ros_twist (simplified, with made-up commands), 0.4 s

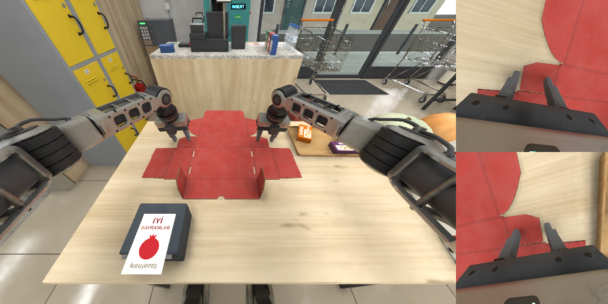R 618 -158 23, 21 9 -97, 1 -100 -8, 50. L 619 196 23, 21 -9 -97, -3 -100 8, 50. Base. Head 0 45. Camera 121 0 439, 71 0 -71, 0 -100 0

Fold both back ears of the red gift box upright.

right_twist: {linear: {x: 0.002, y: 0.026, z: -0.012}, angular: {x: 0.00, y: 0.00, z: 0.00}}
right_gripper: {position: 0.049}
left_twist: {linear: {x: 0.001, y: -0.027, z: -0.011}, angular: {x: 0.00, y: 0.00, z: 0.00}}
left_gripper: {position: 0.050}
cmd_vel: {linear: {x: 0.000, y: 0.000}, angular: {z: 0.000}}
head: {pan: 0.00, tilt: 0.00}
